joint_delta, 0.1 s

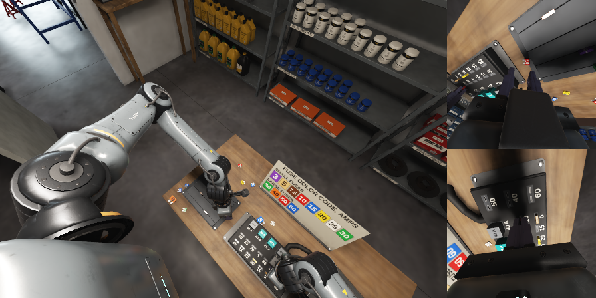R joints 64 25 -109 103 -65 -29 64, 325 -100 76, 0 0 -100, -98 -19 0, 4. L joints 55 52 -105 116 -42 -30 -73, 291 161 79, 5 -26 -96, 50 84 -20, 31. Torso joints 737. Base. Camera 196 55 893, 26 40 -88, 84 -55 0

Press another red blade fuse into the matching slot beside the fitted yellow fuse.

R500500500500501501498496 L537445464483445477362500 B500500500
